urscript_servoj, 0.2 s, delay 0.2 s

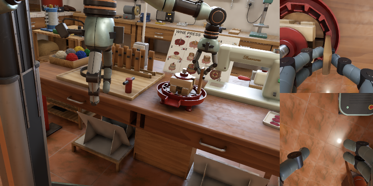R joints -30 6 138 0 -108 -89, 246 -271 278, 0 -9 -100, -5 99 -9, 54, tips 0 -36 145, 12 35 146, -12 35 146. L joints 37 4 43 2 -81 156, 586 277 176, -3 1 -100, 93 -37 -3, 8, tips 0 14 145, 12 -11 146, -12 -12 146. Torso joints 945. Base. Camera 345 -691 470, -3 91 -41, 99 6 8
servoj([-0.5282, 0.1132, 2.4131, 0.0063, -1.8857, -1.5617]) # right
rq_move(145) # right
set_thumb([0.000, -0.036, 0.145]) # right
set_index([0.012, 0.035, 0.146]) # right
set_middle([-0.012, 0.035, 0.146]) # right
servoj([0.6417, 0.0640, 0.7515, 0.0390, -1.4172, 2.7165]) # left
rq_move(238) # left
set_thumb([0.000, 0.014, 0.145]) # left
set_index([0.012, -0.011, 0.146]) # left
set_middle([-0.012, -0.012, 0.146]) # left
set_torso([0.945])
set_base([0.000, 0.000, 0.0000])

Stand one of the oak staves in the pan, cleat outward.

servoj([-0.5293, 0.1108, 2.4145, 0.0037, -1.8855, -1.5636]) # right
rq_move(144) # right
set_thumb([0.000, -0.037, 0.145]) # right
servoj([0.5757, 0.0930, 1.0048, 0.0641, -1.6042, 2.6591]) # left
rq_move(200) # left
set_thumb([0.000, 0.027, 0.145]) # left
set_index([0.012, -0.025, 0.147]) # left
set_middle([-0.012, -0.024, 0.146]) # left
